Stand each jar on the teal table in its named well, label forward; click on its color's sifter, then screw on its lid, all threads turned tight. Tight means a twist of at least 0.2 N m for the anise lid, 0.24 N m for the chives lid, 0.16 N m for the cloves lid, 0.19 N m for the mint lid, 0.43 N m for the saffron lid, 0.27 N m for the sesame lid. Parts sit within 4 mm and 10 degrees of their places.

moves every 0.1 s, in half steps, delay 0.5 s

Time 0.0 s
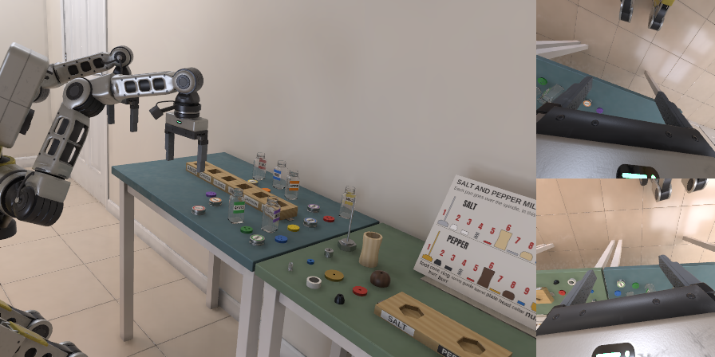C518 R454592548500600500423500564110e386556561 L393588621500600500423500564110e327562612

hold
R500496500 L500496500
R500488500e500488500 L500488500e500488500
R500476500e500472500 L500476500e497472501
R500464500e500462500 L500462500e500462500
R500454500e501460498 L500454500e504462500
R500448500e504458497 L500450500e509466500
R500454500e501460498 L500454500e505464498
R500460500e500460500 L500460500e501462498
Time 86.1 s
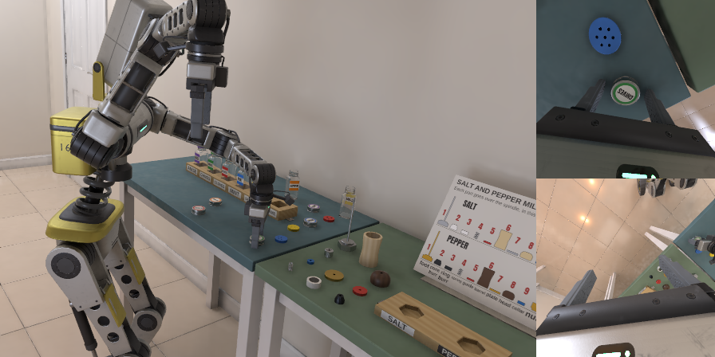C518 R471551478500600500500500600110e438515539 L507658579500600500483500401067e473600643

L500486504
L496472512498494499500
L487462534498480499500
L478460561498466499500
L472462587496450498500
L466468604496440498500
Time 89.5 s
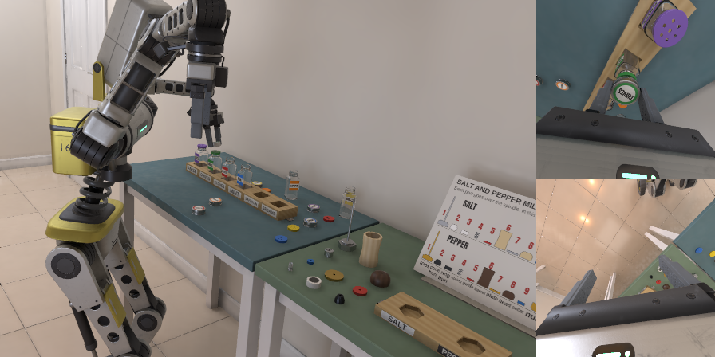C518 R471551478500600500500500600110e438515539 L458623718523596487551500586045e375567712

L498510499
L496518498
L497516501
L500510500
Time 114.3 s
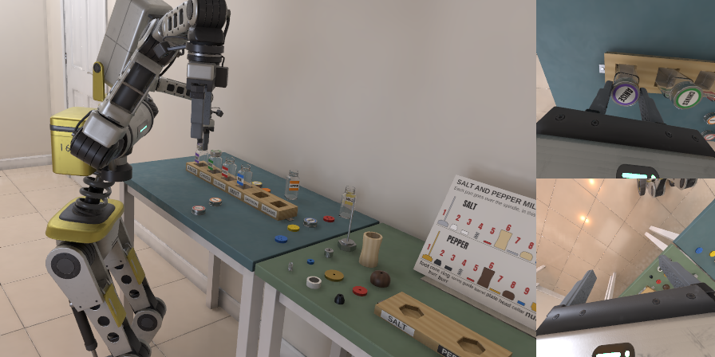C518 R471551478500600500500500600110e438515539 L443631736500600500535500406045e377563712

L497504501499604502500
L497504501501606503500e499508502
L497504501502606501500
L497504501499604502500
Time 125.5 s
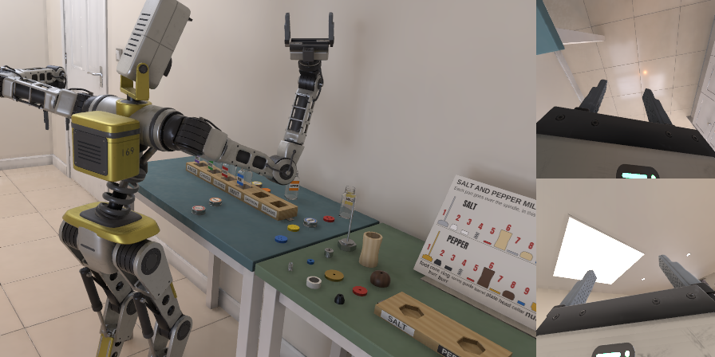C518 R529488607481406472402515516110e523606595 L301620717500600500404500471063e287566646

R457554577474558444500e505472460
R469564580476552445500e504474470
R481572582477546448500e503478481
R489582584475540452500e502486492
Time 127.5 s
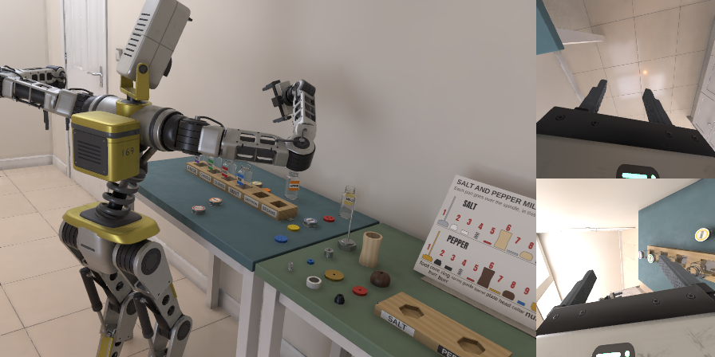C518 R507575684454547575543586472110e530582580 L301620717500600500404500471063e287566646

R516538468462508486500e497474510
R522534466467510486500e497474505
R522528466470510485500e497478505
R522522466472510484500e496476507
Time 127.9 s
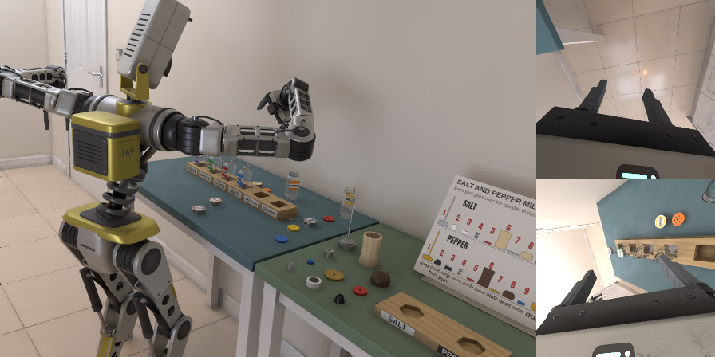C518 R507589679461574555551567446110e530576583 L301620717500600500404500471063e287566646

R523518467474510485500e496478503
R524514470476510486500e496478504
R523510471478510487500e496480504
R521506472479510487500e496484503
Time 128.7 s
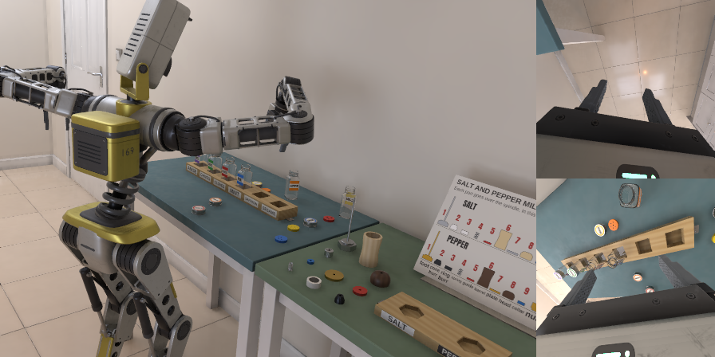C518 R516601665486597518550522417110e528565585 L301620717500600500404500471063e287566646

R512500486492506494500
R508500488494504495500
R505500494495502497500
hold
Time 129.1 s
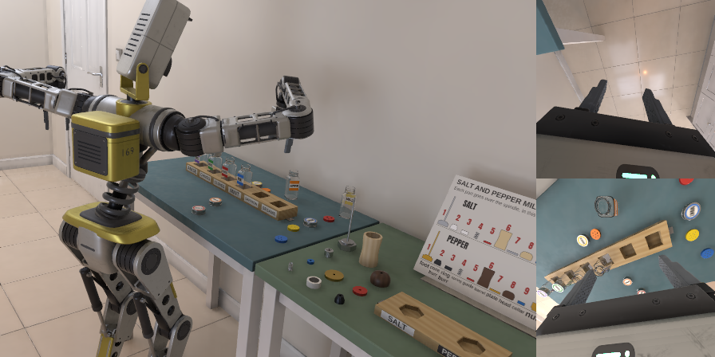C518 R520602659495600506546507411110e528562586 L301620717500600500404500471063e287566646

hold
hold
R506508510500502500500
R515520523500506500500
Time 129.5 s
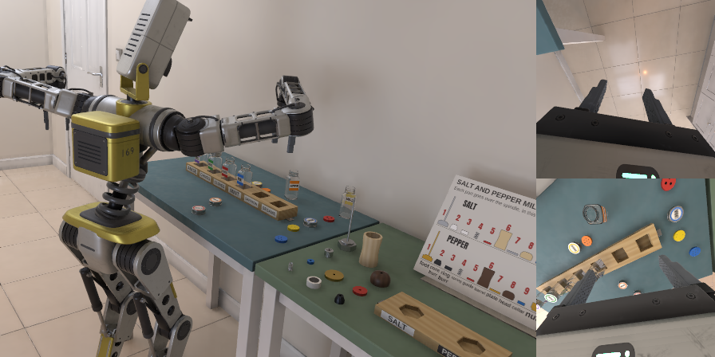C518 R522602657500600501542501409110e527561586 L301620717500600500404500471063e287566646

R529538546500510500500
R539552564500514500500
R548562578500518500500
R551566582503518499462
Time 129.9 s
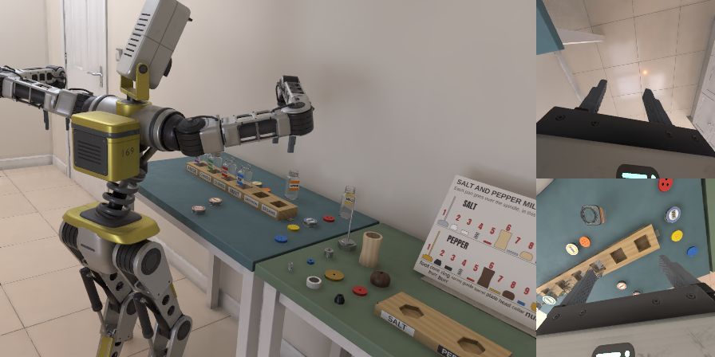C518 R523602657500600500542500409110e527561587 L301620717500600500404500471063e287566646

R540564567503514499500
R529554546501510498500
R516538526501506498500
R507524513
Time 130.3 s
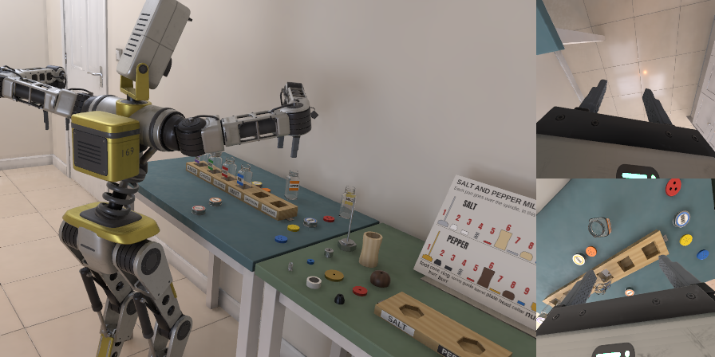C518 R530611668499600499534499406110e525565599 L301620717500600500404500471063e287566646

R503514504
R500508500
hold
R500502500500502500500
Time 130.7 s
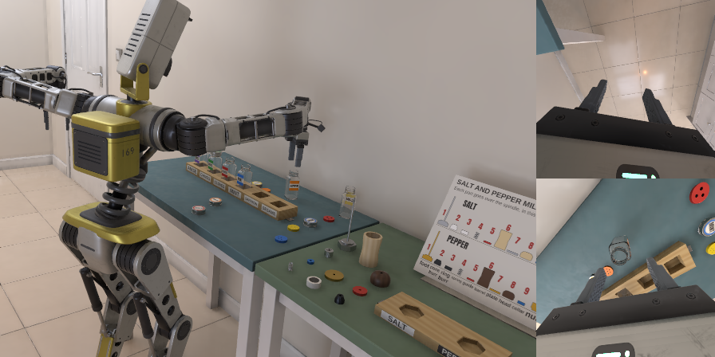C518 R538624681500600499524500403072e521570611 L301620717500600500404500471063e287566646

hold
hold
hold
R499508502500498500500
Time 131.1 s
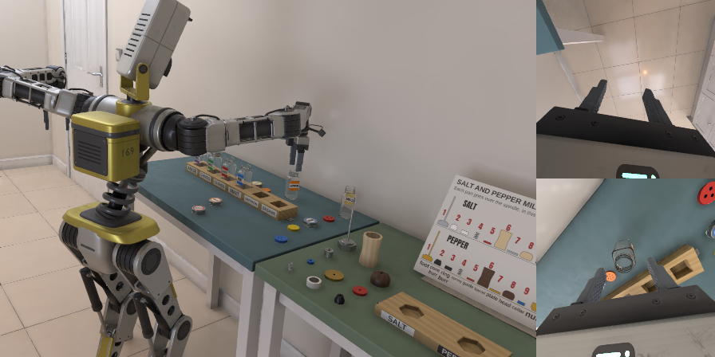C518 R538627682500600500524500403072e521571611 L301620717500600500404500471063e287566646

R496522503
R496542503500498500500
R496558503500498500500
R499566502e499524506
R500564500e498520504
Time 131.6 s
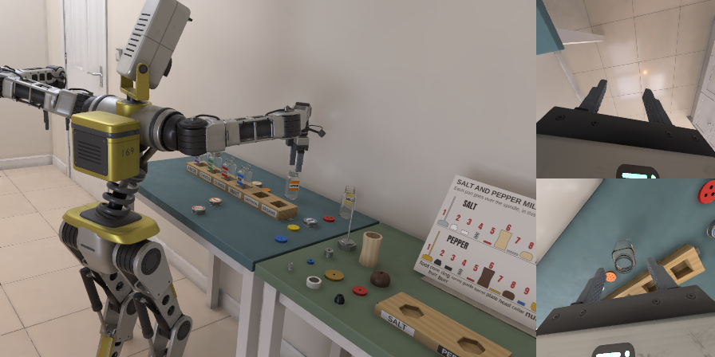C518 R538627682500600500523500403072e521572612 L301620717500600500404500471063e287566646

R500546500
R500528500
R500514500
hold
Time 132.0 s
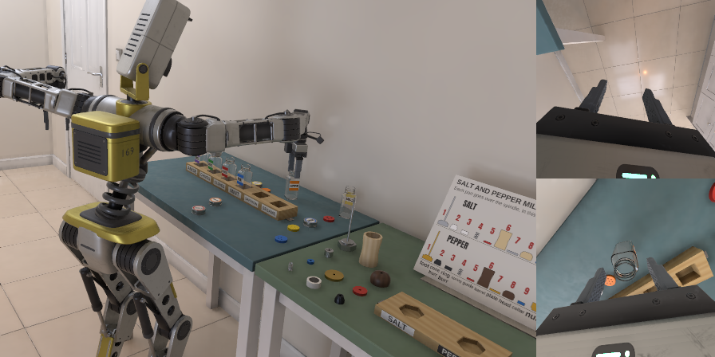C518 R537637682500600500525500403072e521576613 L301620717500600500404500471063e287566646

hold
R500498500500500500464
hold
hold
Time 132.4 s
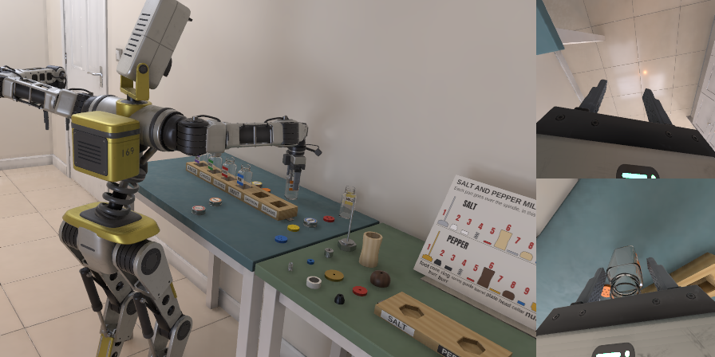C518 R537647682500600500525500403072e521579613 L301620717500600500404500471063e287566646

hold
hold
hold
R498488499
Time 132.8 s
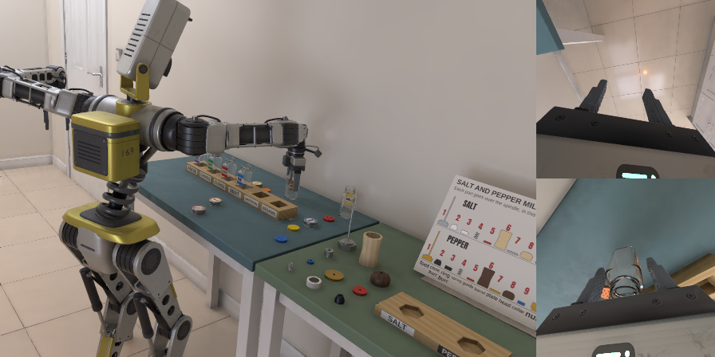C518 R537647682500600500525500403046e521579613 L301620717500600500404500471063e287566646

R496474496500506500500
R482460487500520500500
R467452477500536500500
R449450463500554500500
R433456451500570500500
R426464443500582500500
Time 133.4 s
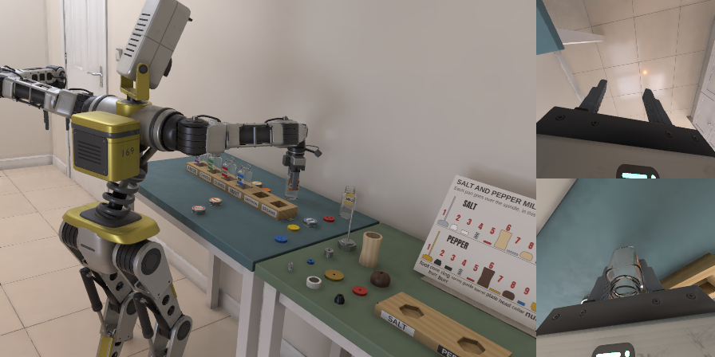C518 R537645682500600500524500403046e521578612 L301620717500600500404500471063e287566646

R424470442499584502500
R431480450499574502500
R445492459499560502500
R459504470499544502500
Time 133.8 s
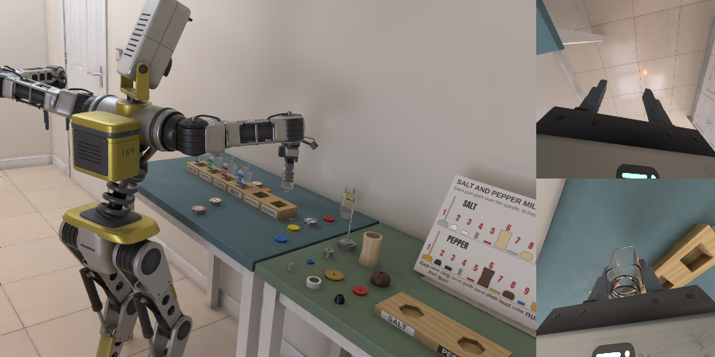C518 R528635676501600501491501400046e525571602 L301620717500600500404500471063e287566646

R474510480499530502500
R488512489499516502500
R494512495499506502500
R498508499
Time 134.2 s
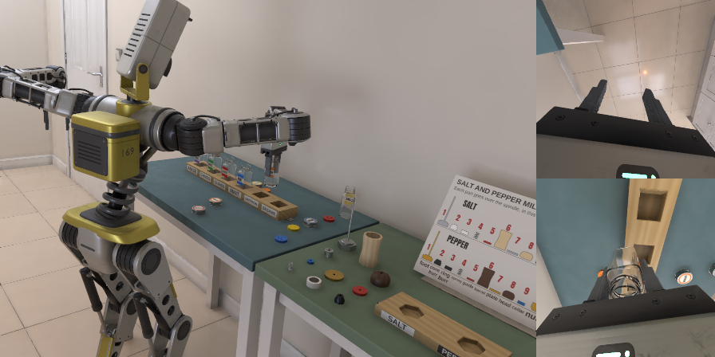C518 R513629664501600501438501422046e528569593 L301620717500600500404500471063e287566646

R499504502
R499502502
R500502500
hold
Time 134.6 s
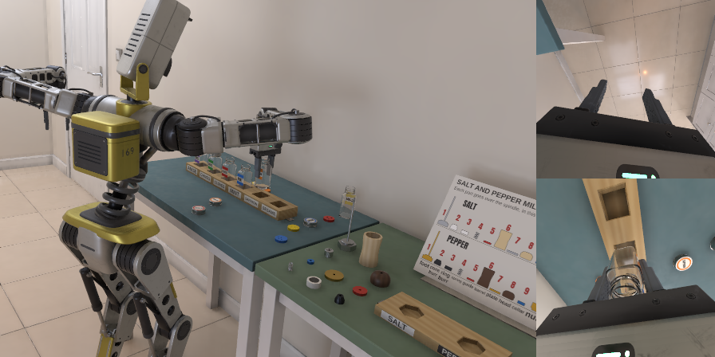C518 R508631660500600500424500435046e528569591 L301620717500600500404500471063e287566646

hold
hold
R500510500e499496502
R502526501
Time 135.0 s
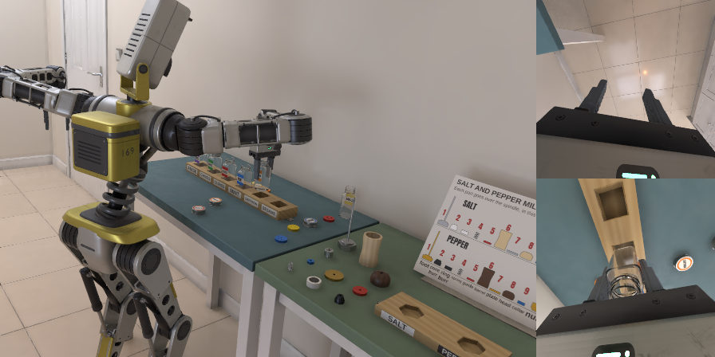C518 R508633660500600500424500436046e528570591 L301620717500600500404500471063e287566646

R502538501
R501544498
R501540498501502498500
R500530500
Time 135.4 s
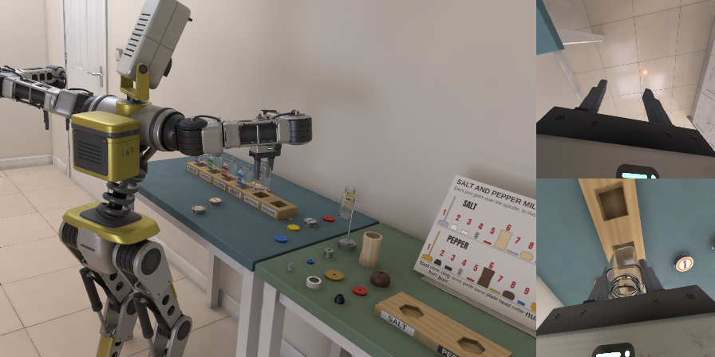C518 R508634660500600500424500436046e528569591 L301620717500600500404500471063e287566646

R500516500500500500500
R500504500
hold
hold
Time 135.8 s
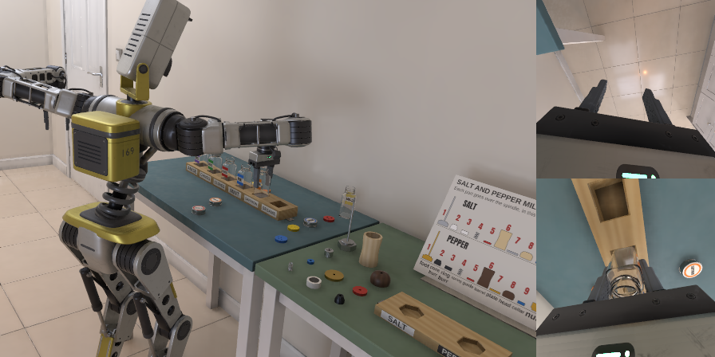C518 R508643660500600500423500436046e528573592 L301620717500600500404500471063e287566646

R500500500500500500518
hold
hold
hold
R500494500
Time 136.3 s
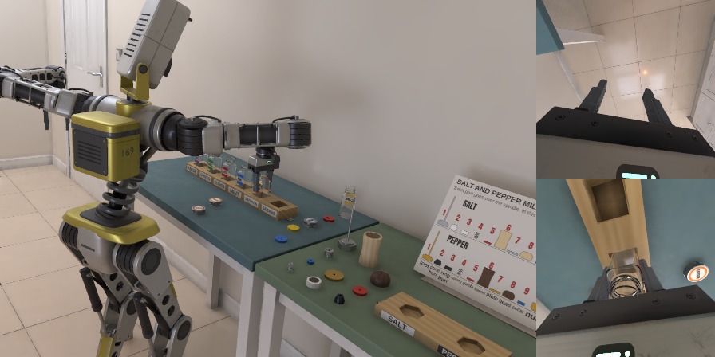C518 R508645660500600500423500436046e528574593 L301620717500600500404500471063e287566646

R500482500
R500458500
R500430500
R507414499500494500500
R521414497501484498500
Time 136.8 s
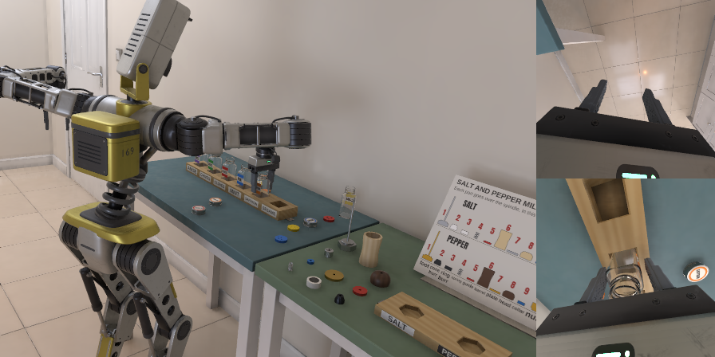C518 R508645660500600500423500436064e528573593 L301620717500600500404500471063e287566646

R546432494504468496508
R572464489507450495500e504492462
R597488486509434491500e505504454
R611498484509422487500e505514454
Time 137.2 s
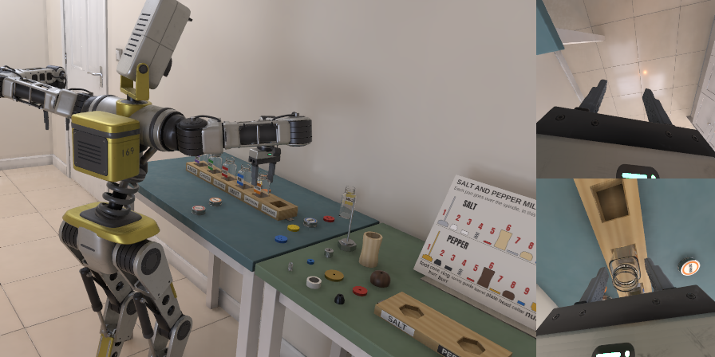C518 R508633660500600500424501435064e528569591 L301620717500600500404500471063e287566646

R616502482507416486500e504514462
R618502483506416483500
R620502484508416479500
R618502483506416479500
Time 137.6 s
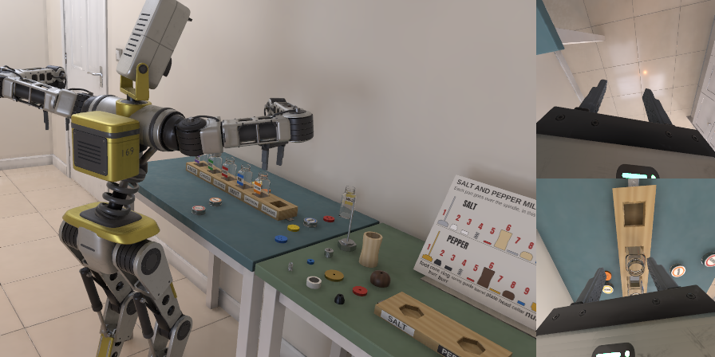C518 R521621658503600505446506416072e529567583 L301620717500600500404500471063e287566646

R618502483505416476500
R617502485505418473500
R607502487502426474500
R590502489501438476500
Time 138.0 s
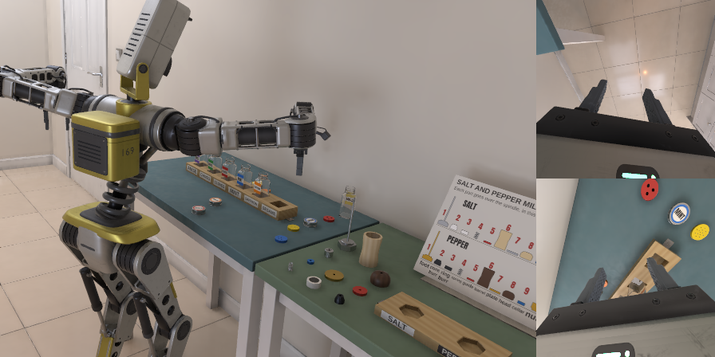C518 R547621655508599515507514401072e529570575 L301620717500600500404500471063e287566646

R569508492501452480500
R547514495500466487500
R528518498500480491500
R513516502500490496500
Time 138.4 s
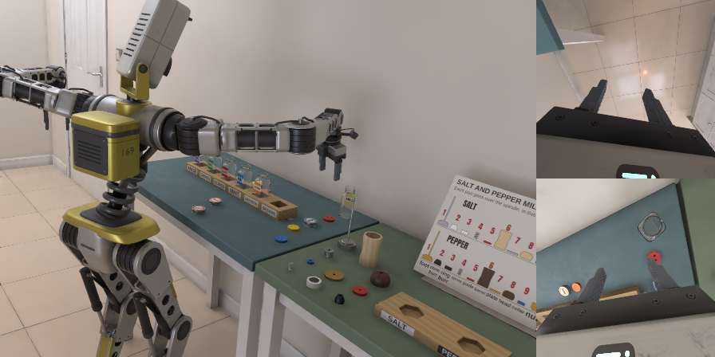C518 R573621651513596525565511425072e530573575 L301620717500600500404500471063e287566646

R504512500
R500508500
R500504500501500498500
hold
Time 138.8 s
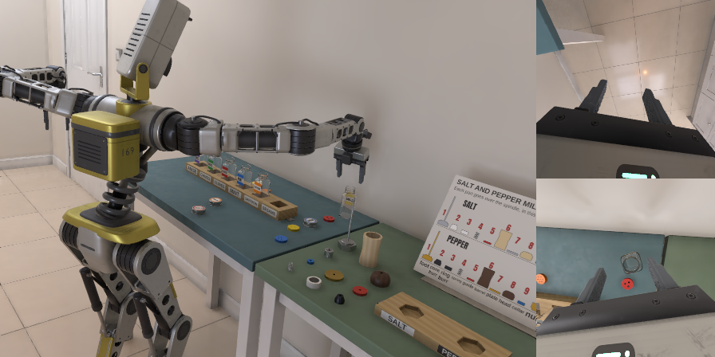C518 R587624649515594530587502450072e530574579 L301620717500600500404500471063e287566646

hold
hold
R499510502
R498524504500498500500
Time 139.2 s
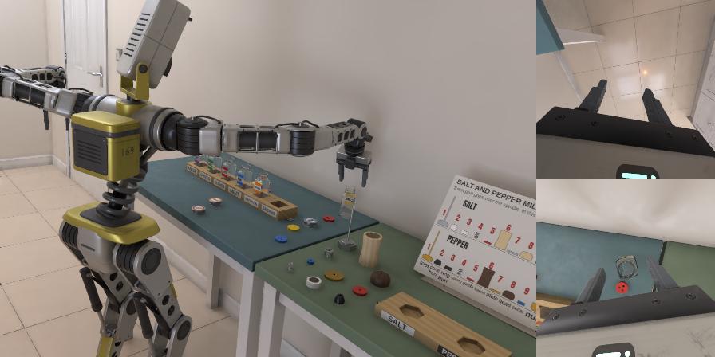C518 R587626649516594530588501452072e530575579 L301620717500600500404500471063e287566646

R498544504499496502500
R498558504
R499566502500498500500
R500564500e501516507
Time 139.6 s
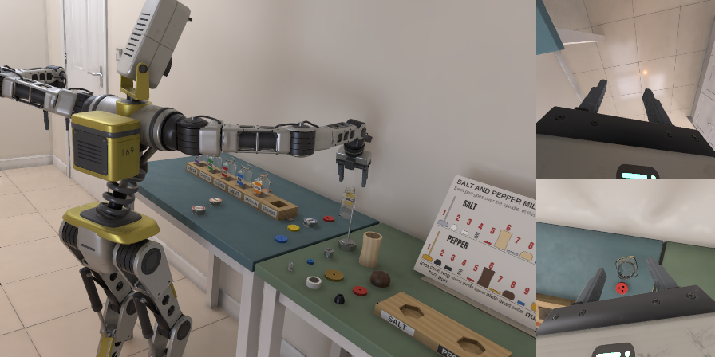C518 R588627649517594531588500452072e530576579 L301620717500600500404500471063e287566646

R500548500
R499528502
R500514500
hold
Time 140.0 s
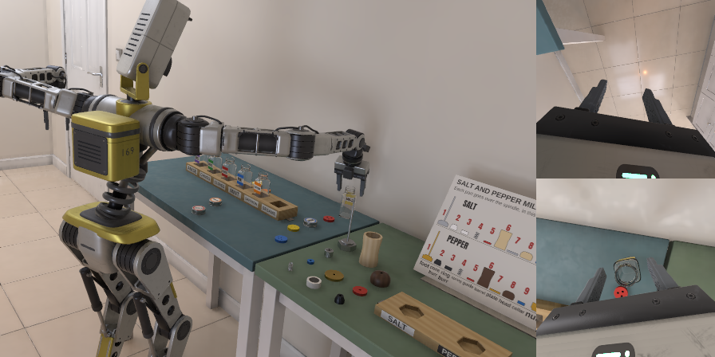C518 R587639650515594531589500454072e530580580 L301620717500600500404500471063e287566646

hold
R500498500500500500464
hold
hold
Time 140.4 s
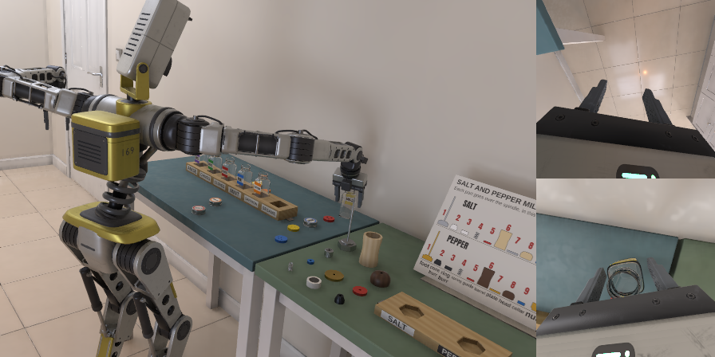C518 R587646650515594531589501455072e530582582 L301620717500600500404500471063e287566646

hold
hold
hold
R498488499498498499500
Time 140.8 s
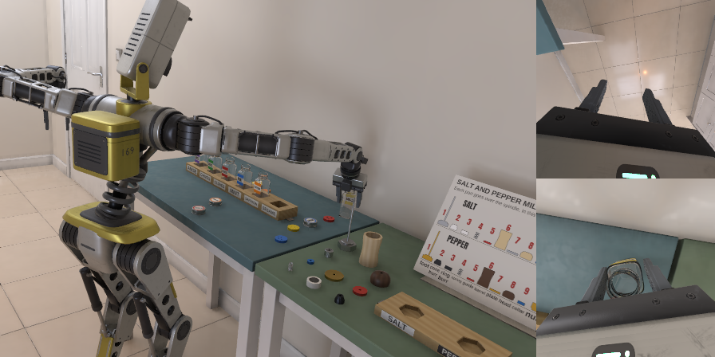C518 R587646650515594531589501455046e530582582 L301620717500600500404500471063e287566646

R494474499496494498500
R481464497493478496500
R462462495487458495500
R444470492480436495500
R431482490477420493500
R426488487476412495500
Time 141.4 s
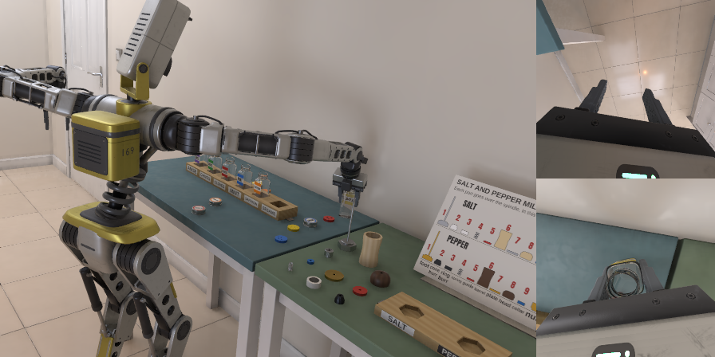C518 R587645650515594530590500456046e530581581 L301620717500600500404500471063e287566646

R425488489476408499500
R423488488479408503500
R423486488484408505500e499488497
R424486486487408509500
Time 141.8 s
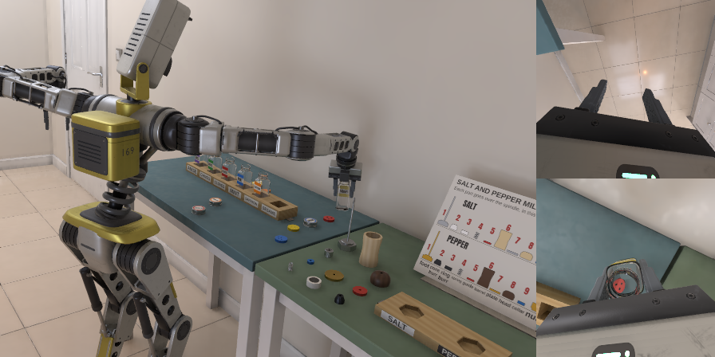C518 R577638648509597523599492493046e530577577 L301620717500600500404500471063e287566646

R423486488487406512500
R422486490490406515500
R423486488491408518500
R424486486495408520500
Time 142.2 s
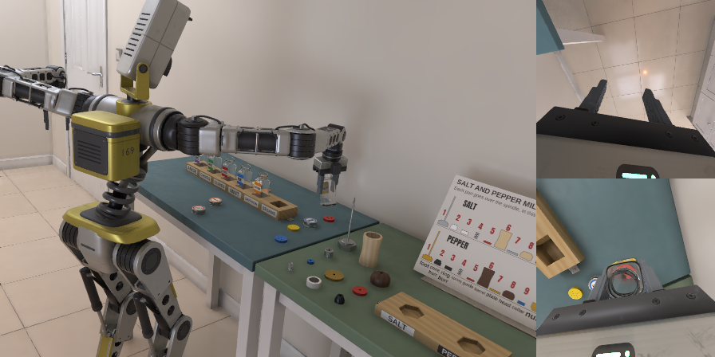C518 R560635646499600509580495560046e530575575 L301620717500600500404500471063e287566646

R425484489499410524500e500496509
R433488491499420524500e499494511
R442492491500430522500e500500513
R456500494502448519500e500504509
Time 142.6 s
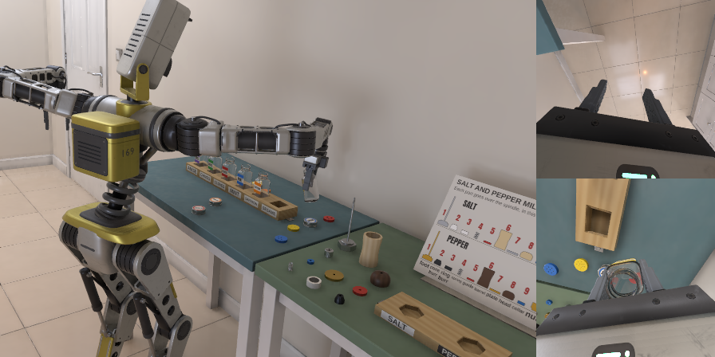C518 R543632643487599496520507598046e530575576 L301620717500600500404500471063e287566646

R471508495502466514500e500504504
R486512497501482507500e500504504
R494512499501492503500
R497510501
